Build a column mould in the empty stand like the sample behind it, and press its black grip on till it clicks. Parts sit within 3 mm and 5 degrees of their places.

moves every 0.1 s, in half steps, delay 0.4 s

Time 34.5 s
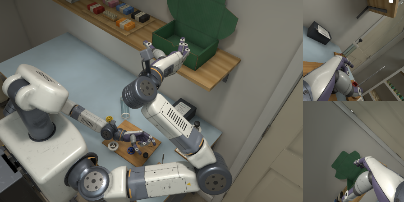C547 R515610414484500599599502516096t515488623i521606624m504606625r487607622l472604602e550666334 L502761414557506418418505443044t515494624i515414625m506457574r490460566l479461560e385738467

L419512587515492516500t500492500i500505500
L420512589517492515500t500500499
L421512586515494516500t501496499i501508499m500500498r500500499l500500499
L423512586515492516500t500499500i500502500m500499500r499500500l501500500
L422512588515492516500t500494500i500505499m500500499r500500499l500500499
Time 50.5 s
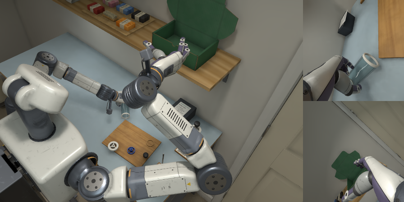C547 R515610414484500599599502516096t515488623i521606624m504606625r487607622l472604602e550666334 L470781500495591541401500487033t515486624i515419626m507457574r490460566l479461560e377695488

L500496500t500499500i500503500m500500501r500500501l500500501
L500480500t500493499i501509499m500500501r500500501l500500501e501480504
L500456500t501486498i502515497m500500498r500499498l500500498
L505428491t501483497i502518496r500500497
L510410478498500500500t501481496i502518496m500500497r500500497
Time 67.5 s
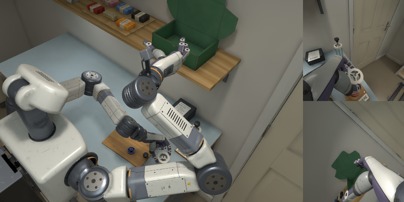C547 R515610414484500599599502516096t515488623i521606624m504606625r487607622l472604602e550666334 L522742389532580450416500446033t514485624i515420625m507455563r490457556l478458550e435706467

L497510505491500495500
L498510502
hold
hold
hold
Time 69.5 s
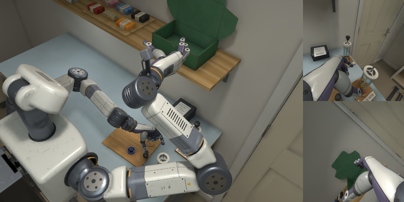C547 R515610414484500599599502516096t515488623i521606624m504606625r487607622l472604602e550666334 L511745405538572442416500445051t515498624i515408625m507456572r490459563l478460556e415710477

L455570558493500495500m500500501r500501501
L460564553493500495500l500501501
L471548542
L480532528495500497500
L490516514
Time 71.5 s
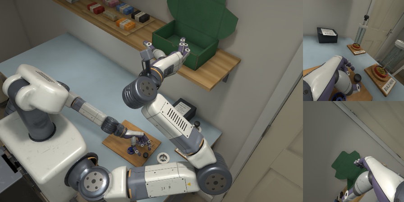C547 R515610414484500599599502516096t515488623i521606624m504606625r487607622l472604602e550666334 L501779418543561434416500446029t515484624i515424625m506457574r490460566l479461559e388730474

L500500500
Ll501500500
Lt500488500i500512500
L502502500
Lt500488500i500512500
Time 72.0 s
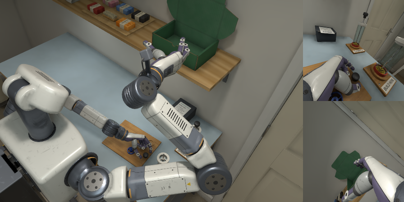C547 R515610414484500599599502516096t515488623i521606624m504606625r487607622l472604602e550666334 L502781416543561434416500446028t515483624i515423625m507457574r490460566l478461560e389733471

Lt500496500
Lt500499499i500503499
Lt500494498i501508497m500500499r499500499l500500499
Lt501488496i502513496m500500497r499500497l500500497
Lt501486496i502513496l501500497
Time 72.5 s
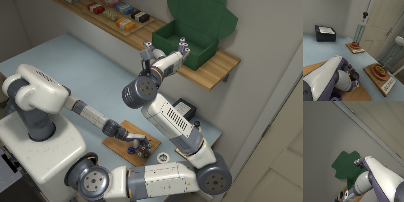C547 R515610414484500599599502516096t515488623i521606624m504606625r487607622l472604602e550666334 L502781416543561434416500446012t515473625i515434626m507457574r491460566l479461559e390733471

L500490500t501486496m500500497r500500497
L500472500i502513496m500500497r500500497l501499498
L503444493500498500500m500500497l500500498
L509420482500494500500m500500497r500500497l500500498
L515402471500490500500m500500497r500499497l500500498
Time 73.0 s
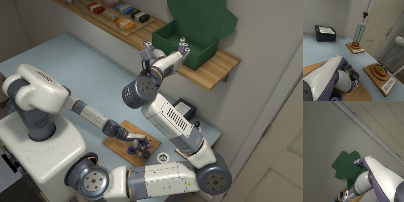C547 R515610414484500599599502516096t515488623i521606624m504606625r487607622l472604602e550666334 L502781416543561434416500445011t515472624i515436625m507457571r490460563l479461557e390733471

L520394462500486500500e539488503
L520394460500484500500m500500497r500499498l500499498e551488499
L521394458500484500500
L522394460500484500500
L521394458500484500500m500499498r500499499l500499499e581484486
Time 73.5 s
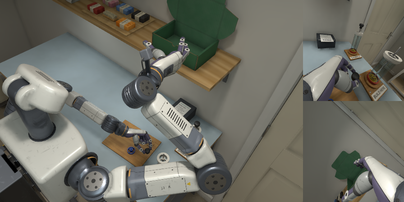C547 R515610414484500599599502516096t515488623i521606624m504606625r487607622l472604602e550666334 L505764412546561436419500441011t515472624i515436625m507456567r490460559l479460554e392729473

L523400459500484500500e588478481
L525406457500484500500e593476474
L531432456500488500500r500499499l500499499e585484465
L541468454e572492461
L544498458e554502462
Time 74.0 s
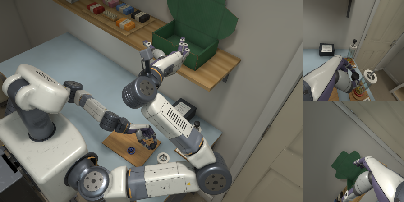C547 R515610414484500599599502516096t515488623i521606624m504606625r487607622l472604602e550666334 L510737402555561443428500431011t515472624i515436625m507456563r490459557l478459552e407727472

L539510465e541506467
L525510478e525506478
L512506488e512502488
hold
hold
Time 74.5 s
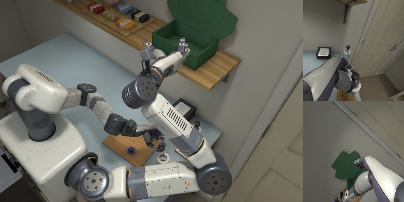C547 R515610414484500599599502516096t515488623i521606624m504606625r487607622l472604602e550666334 L519727392558562447433500426012t515472624i515436625m507455563r490458556l478458551e427723464

hold
hold
hold
L498502502
L499506504498500502500
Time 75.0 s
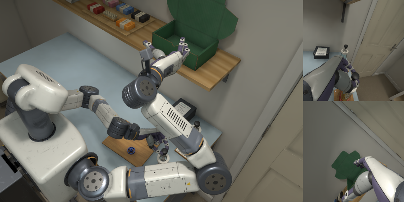C547 R515610414484500599599502516096t515488623i521606624m504606625r487607622l472604602e550666334 L521728390559561447433500426012t515472624i515436625m507455563r490457556l478458551e430724461

L498508502
L498510502
L500512500
L500514500
L500514500
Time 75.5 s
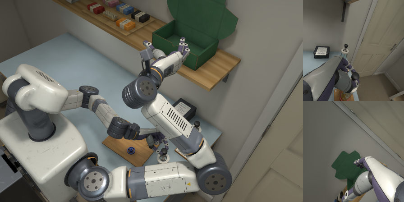C547 R515610414484500599599502516096t515488623i521606624m504606625r487607622l472604602e550666334 L521728390558562447433499426012t515472624i515436625m507455563r490457556l478458551e430724461

hold
hold
L500502500t501489497i502511497
Lt501495499i501505499
Lt500501500i500499500
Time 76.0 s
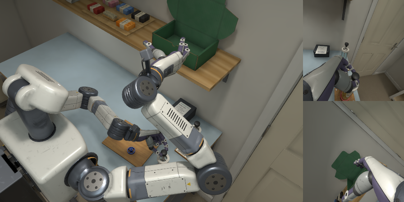C547 R515610414484500599599502516096t515488623i521606624m504606625r487607622l472604602e550666334 L521731390558562447433499426011t515472624i515436625m507455563r490457556l478458551e428726461

Lt500503500i500497500
Lt499504500i499495500
Lt500506500i500493500m500501504r500500503l501502503
Lt500504500m500502507r500501504l500501503
Li500497500m499501509r500503504l500501503
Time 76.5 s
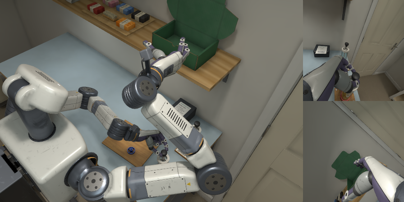C547 R515610414484500599599502516096t515488623i521606624m504606625r487607622l472604602e550666334 L521731390558562447433499426014t516473624i515435625m507455563r490457556l478458551e428726461

Lr500502505l501503503
L500490500m499499504r500500504l501502504
L500480500r500500504
L498474498m500500502
L495478495r500500502l500500502
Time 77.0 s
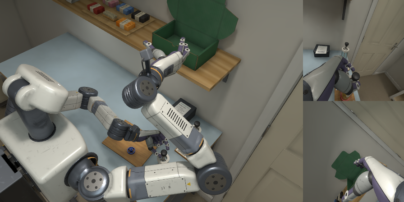C547 R515610414484500599599502516096t515488623i521606624m504606625r487607622l472604602e550666334 L521732390558562447433499426022t515479624i515428625m506457571r490460560l478459554e428726461

L488486488e510492498
L483492483e508496497
L480500479502500500500e505502493
L481504481e503508491
L485504486e501508494
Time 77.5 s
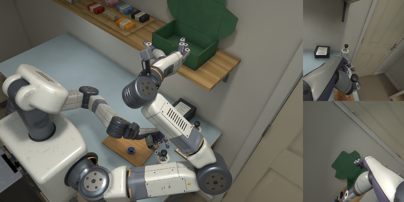C547 R515610414484500599599502516096t515488623i521606624m504606625r487607622l472604602e550666334 L520727390558562447433499426022t515479624i515427625m506457574r490460565l479461558e430725461

Le500504498
L500500498
hold
hold
L500502500
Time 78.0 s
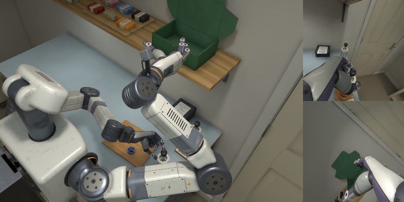C547 R515610414484500599599502516096t515488623i521606624m504606625r487607622l472604602e550666334 L516727385558562447433500426022t515479624i515427625m506457574r490460566l479461559e431725459

L500506500
L500512500
L500514500
L500518500
L500520502
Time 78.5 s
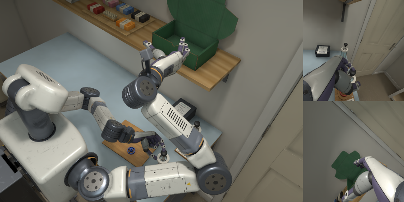C547 R515610414484500599599502516096t515488623i521606624m504606625r487607622l472604602e550666334 L516727385558562447433500426022t515479624i515427625m506457574r490460566l479461559e431725459

L502524502
L502528502i498497501
L502530500i497497501
L502534500i496496501
L502538500i495497500e494508499
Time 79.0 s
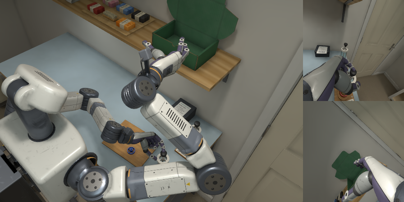C547 R514610414484500599599502516096t515488623i521606624m504606625r487607622l472604602e550666334 L516728385559561447433501426021t515479624i517429625m506457574r490460566l479461559e430726459

L504542501i494497500e494508499
L506502501500500502500i493498500
hold
R509502503 Li494500500
Li496500500
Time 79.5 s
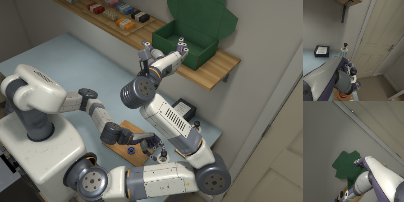C547 R514610414484500599599502516096t515488623i521606624m504606625r487607622l472604602e550666334 L516729385561559447433504426022t515479624i519427625m506457574r490460566l479461559e429727459

hold
hold
Li497500500
L504508501i498500500
L502494502
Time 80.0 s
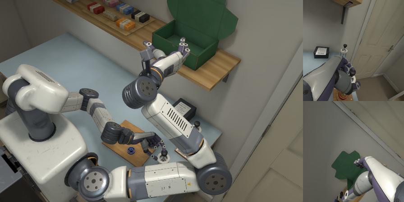C547 R515610414484500599599502516096t515488623i521606624m504606625r487607622l472604602e550666334 L516728385561559448433504426023t515479624i514427626m506457574r490460566l479461559e429727459

L497480505498500502500
L479470518
L457470536i501501499e470484536
L438478553i501502499e444484550
L429488561e424488556
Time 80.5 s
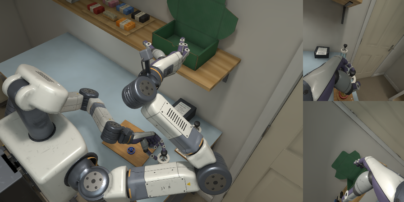C547 R515610414484500599599502516096t515488623i521606624m504606625r487607622l472604602e550666334 L516727386560560448433503426023t515479624i514426626m506457574r490460566l479461559e429727459

L431496560e415492551
L442498551e424492541
L457498536e440492531
L473498523
L488498510
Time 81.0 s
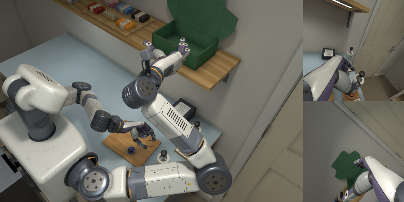C547 R515610414484500599599502516096t515488623i521606624m504606625r487607622l472604602e550666334 L504722396561560448433503426022t515479624i515427625m506457574r490460566l479461559e420724468

hold
hold
hold
hold
hold
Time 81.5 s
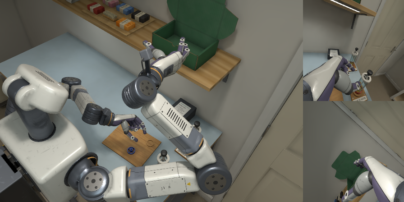C547 R515610414484500599599502516096t515488623i521606624m504606625r487607622l472604602e550666334 L496721403560560447433503426022t515479624i515427625m506457574r490460566l479461559e406722475

hold
hold
hold
hold
hold
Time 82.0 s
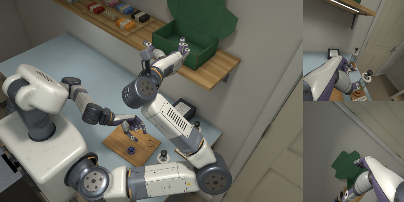C547 R515610414484500599599502516096t515488623i521606624m504606625r487607622l472604602e550666334 L496721403560560447433503426022t515479624i515427625m506457574r490460566l479461559e406722475

hold
hold
hold
hold
hold
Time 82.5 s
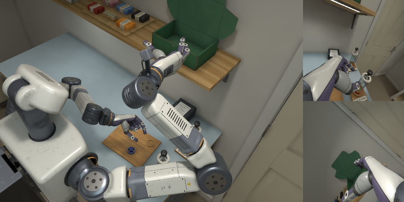C547 R515610414484500599599502516096t515488623i521606624m504606625r487607622l472604602e550666334 L496721403560560447433503426022t515479624i515427625m506457574r490460566l479461559e406722475

hold
hold
hold
hold
hold
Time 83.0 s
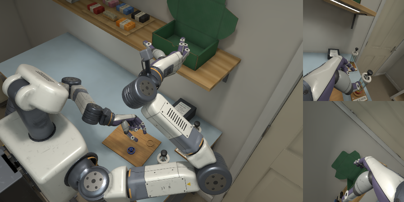C547 R515610414484500599599502516096t515488623i521606624m504606625r487607622l472604602e550666334 L496721403560560447433503426022t515479624i515427625m506457574r490460566l479461559e406722475

done
